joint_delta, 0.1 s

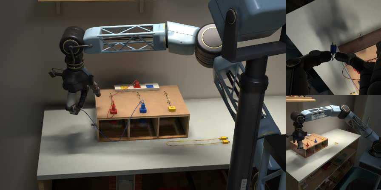R joints -7 54 72 76 123 -85 -75, 643 520 165, 12 -4 -99, 86 -49 12, 7, tips 0 -16 158, 30 110 169, 0 14 160, -30 110 168. Torso joints 380. Base. Camera -853 616 985, 87 -19 -45, -21 -98 2

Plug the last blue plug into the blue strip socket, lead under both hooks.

R531440493553556506705493t500502499i500498501m500496499r500497502 B500500500
